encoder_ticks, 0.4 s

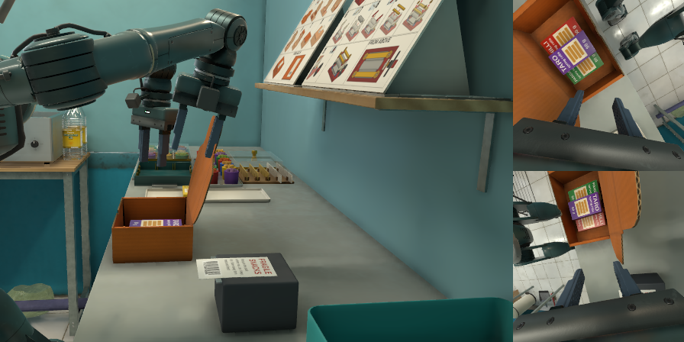R joints 102 31 -84 75 -67 108 -41, 490 -156 234, -24 12 -96, 97 1 -24, 50. L joints 112 30 -103 104 -68 86 -67, 413 94 167, -7 0 -100, -68 73 5, 50. Torso joints 323. Base. Camera 442 -1030 361, 18 96 -19, 98 -18 4
3209,2403,1089,2896,1281,3281,1583,50,3321,2392,879,3228,1270,3025,1287,50,323,0,0,2048

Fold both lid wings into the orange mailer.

3250,2238,970,2573,1326,3313,1413,50,3344,2404,873,3136,1332,3088,1348,50,323,0,0,2048
